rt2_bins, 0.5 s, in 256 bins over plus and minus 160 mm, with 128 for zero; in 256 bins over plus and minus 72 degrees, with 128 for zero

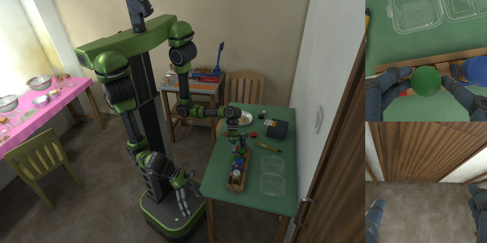R 524 -300 241, 69 -13 -72, 27 -87 41, 126, tips 0 -75 146, 12 74 147, -12 74 147. L 474 190 107, 35 11 -93, 11 -99 -8, 43, tips 0 31 145, 12 -30 146, -12 -29 146. Base. Camera 919 -687 1091, -57 56 -61, 76 64 -11

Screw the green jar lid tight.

0 128 128 128 128 128 128 0 128 128 128 128 128 128 128 128 128 131 127 128 129 127 221 166 128 129 128 128 128 128 128 127 128 128 128 128
